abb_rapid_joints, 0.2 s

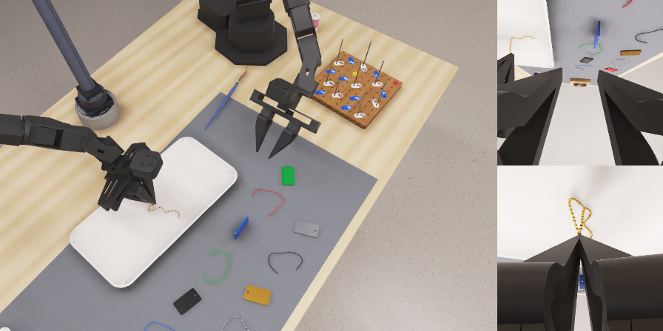R joints 66 18 107 -33 35 60, 314 -62 50, 45 23 -86, -48 87 -1, 0. L joints 24 9 115 70 43 -101, 419 164 126, 18 -78 -60, 97 23 -1, 28. Camera 768 -226 885, -38 38 -84, 69 73 1
T_ROB_R: MoveAbsJ [65.6,17.7,106.8,-32.6,35.3,59.9], vmax, fine, tool0;
T_ROB_R: g_MoveTo 0.0;
T_ROB_L: MoveAbsJ [24.4,9.0,114.8,70.2,42.7,-101.3], vmax, fine, tool0;
T_ROB_L: g_MoveTo 27.8;

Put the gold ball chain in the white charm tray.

T_ROB_R: MoveAbsJ [65.4,18.7,108.5,-34.8,32.8,62.1], vmax, fine, tool0;
T_ROB_L: g_MoveTo 27.5;
